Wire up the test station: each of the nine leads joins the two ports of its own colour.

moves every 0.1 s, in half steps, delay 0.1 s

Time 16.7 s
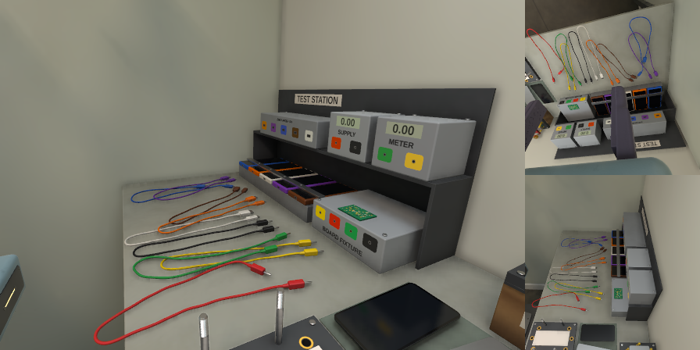C517 R416449393500600501455499589072e393430321

hold
B500505500
B500517500
B500529500
B500533500
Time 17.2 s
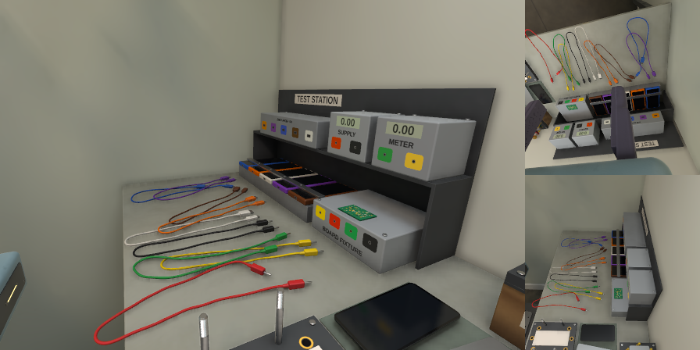C517 R414449397500600501455499589072e392430324

B500525500
hold
hold
hold
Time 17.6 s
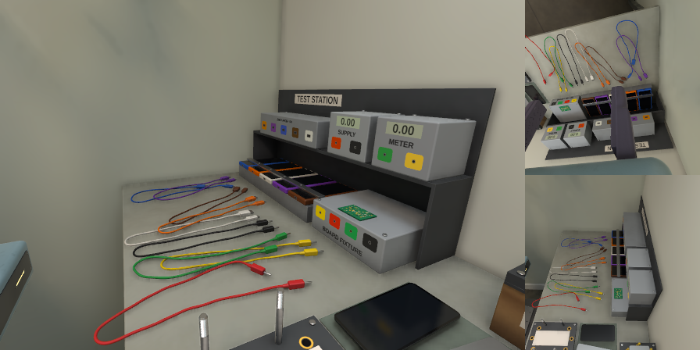C517 R410449405500600501455499589072e387430333

hold
hold
hold
R514518501501500498500
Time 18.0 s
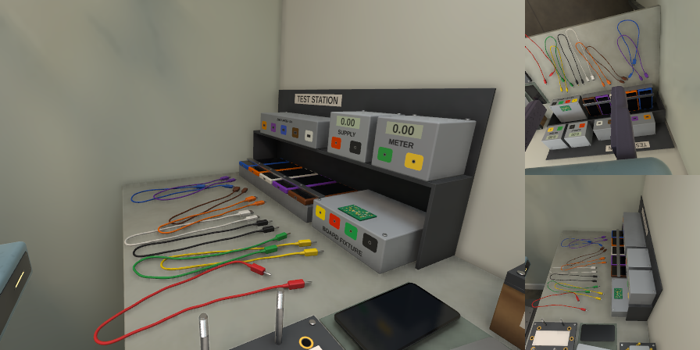C517 R410449404500600501455499589072e388430332

R529538503503498497493
R547560503502498494500
R559576504505498491488
R567586506505498491500
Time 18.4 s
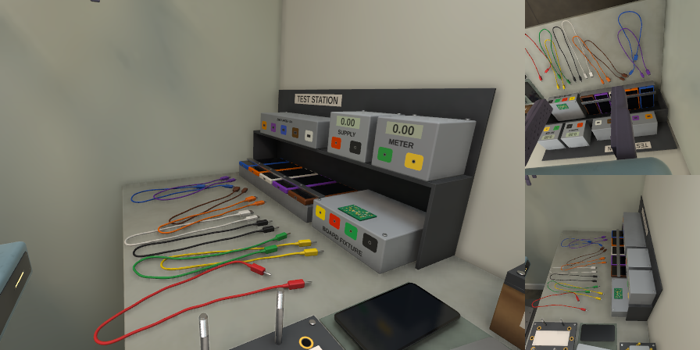C517 R417459405503600502454499589061e388430331

R570586506505498491495
R569586505505498491500
R569586505506496489495
R570588506506496489500
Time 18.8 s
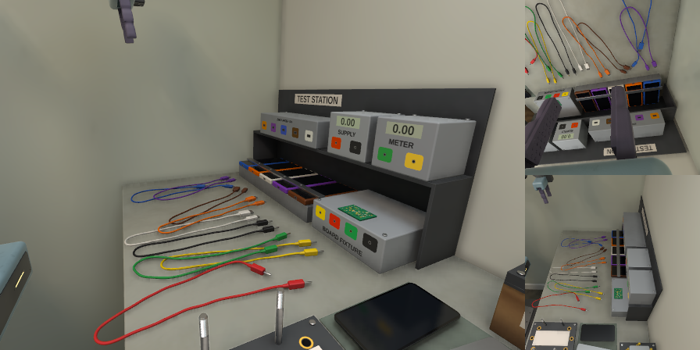C517 R432478406510599506452499588053e390430331

R567586506505498491496
R569586505505498491500
R570586506506498489495
R570588506506498489500
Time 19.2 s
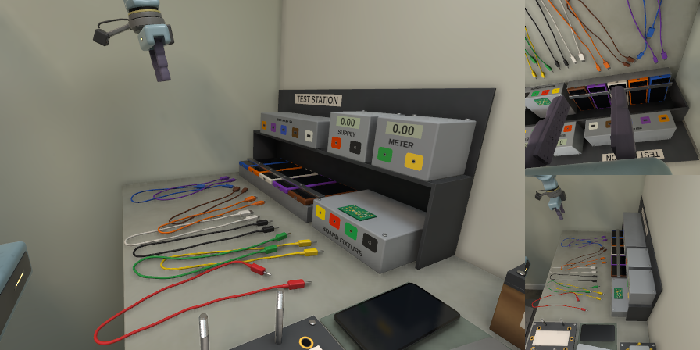C517 R447496408516598510450499586043e395431335

R567586506505496491495
R567586506505496491500
R570588506506498489496
R570588506506498489500
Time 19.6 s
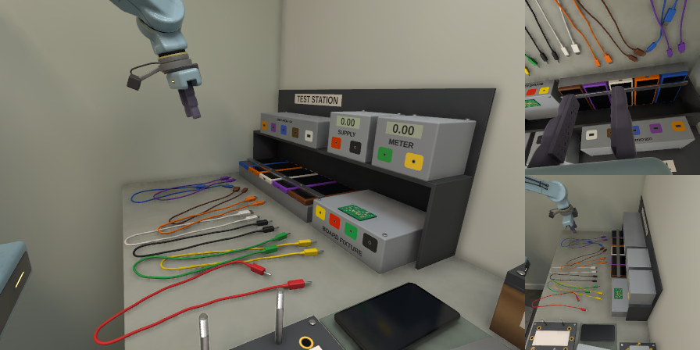C517 R462515409523596515448499585033e402435342

R569584508505498491495
R569586508505496491500
R569588508506496489495
R567588506506498489500
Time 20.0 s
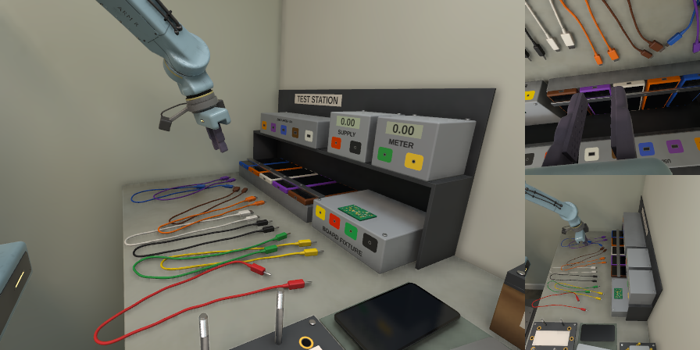C517 R477534411529594519446500584024e413442351

R566588508505498491497
R563584508504498493500
R555574509505498494500
R536556509
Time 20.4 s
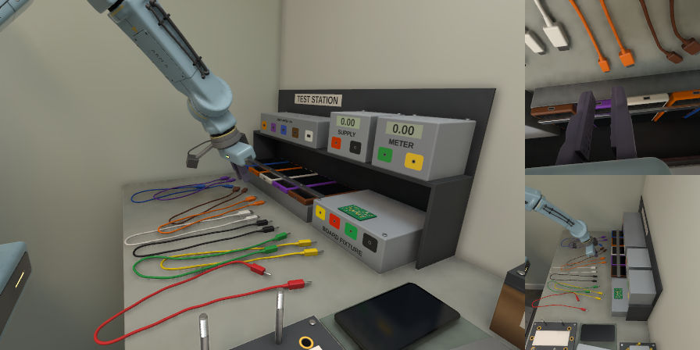C517 R491552412534591522445500583017e426452359

R519536508
R506518505
R504508501
R503504500
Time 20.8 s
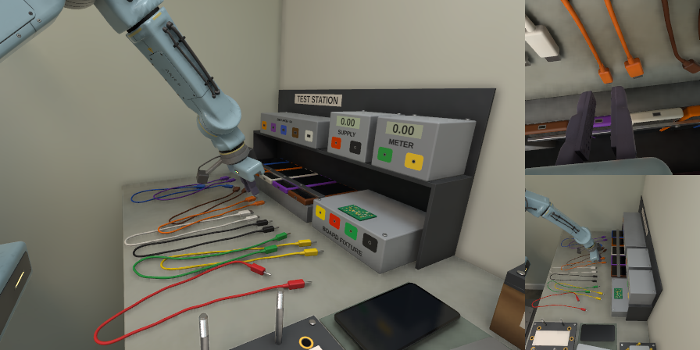C517 R495559414535591524444500583017e432458362

hold
hold
hold
R506512505
R514522511498500499500
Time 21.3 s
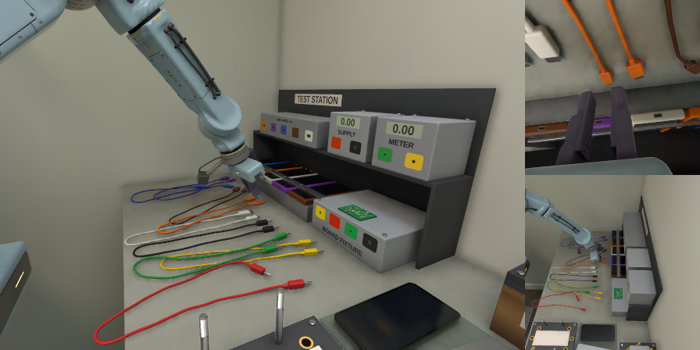C517 R495559414535591524444500583017e432458362

R515528513
R511526509
R509520505
R507516504
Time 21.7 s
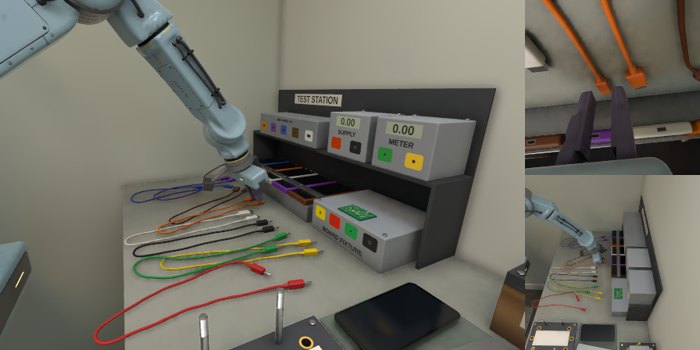C517 R497564416535591523444501583017e435463365

R503508503
hold
R500500500500500500483
hold
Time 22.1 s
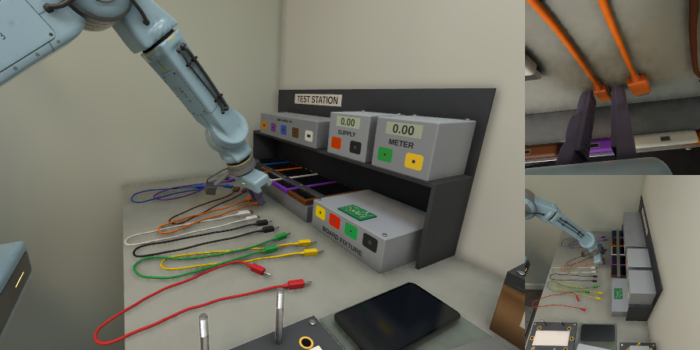C517 R499567417535591523444501583017e436465366

hold
hold
hold
hold
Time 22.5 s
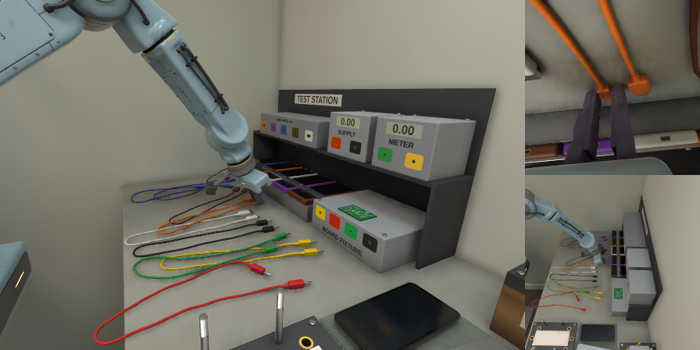C517 R499567417535591523444501583012e436465366

hold
hold
R491480495
R482458493500502500500
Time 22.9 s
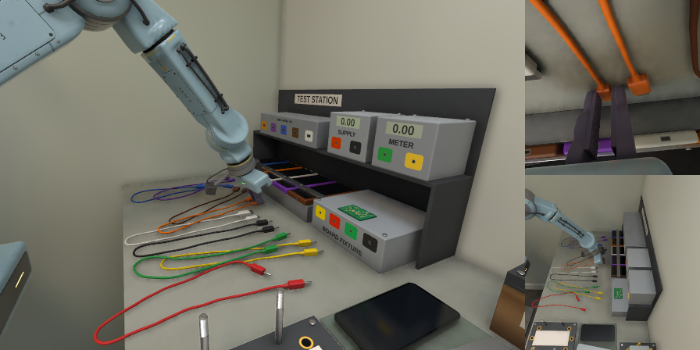C517 R499567417535591523444501583011e436465366

R472436503500504500500
R464428525500506500500
R461444556500508500500
R464470584500510500500
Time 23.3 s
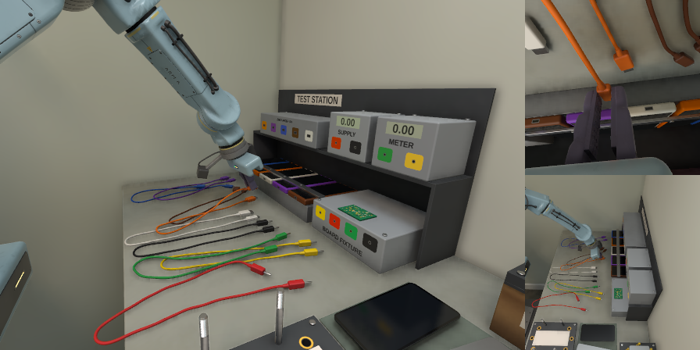C517 R493555418536591522447500585011e428457364

R467500600498510499500
R469516601498510499500
R478526593500510500500
R491528580500508500500
